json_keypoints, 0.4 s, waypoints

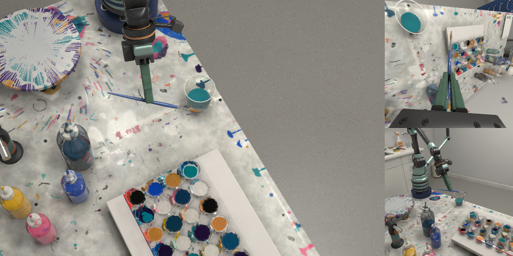R 379 -112 210, 53 -16 -83, 80 -22 55, 5. Camera 915 -335 1321, -35 22 -91, 47 88 4
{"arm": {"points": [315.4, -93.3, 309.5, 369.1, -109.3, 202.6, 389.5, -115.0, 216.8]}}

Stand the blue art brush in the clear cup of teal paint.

{"arm": {"points": [325.7, -49.3, 329.2, 387.5, -65.5, 227.2, 402.4, -55.1, 236.6]}}
